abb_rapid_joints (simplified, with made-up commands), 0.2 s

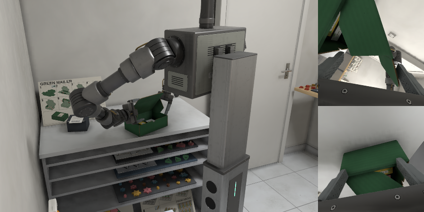R joints 73 31 -107 88 -43 2 54, 511 -136 84, -1 44 -90, -100 0 1, 104. L joints 48 44 -104 99 20 20 -23, 453 76 161, 28 -95 -10, 31 -1 95, 110. Torso joints 918. Base. Camera -750 969 728, 71 -62 -34, -66 -75 -1
T_ROB_R: MoveAbsJ [73.3,30.9,-106.9,88.0,-42.9,2.1,54.4], v10, fine, tool0;
T_ROB_R: g_MoveTo 103.6;
T_ROB_L: MoveAbsJ [47.7,44.3,-103.9,98.8,20.1,19.6,-23.4], v10, fine, tool0;
T_ROB_L: g_MoveTo 110.0;
Set_torso [918.0];
Set_base [0.0,0.0,0.0];

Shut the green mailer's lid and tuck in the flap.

T_ROB_R: MoveAbsJ [72.2,30.0,-107.8,86.8,-42.3,0.2,53.6], v50, fine, tool0;
T_ROB_L: MoveAbsJ [48.5,43.7,-105.1,97.3,21.2,19.5,-34.0], v40, fine, tool0;
T_ROB_L: g_MoveTo 101.0;
Set_torso [916.6];
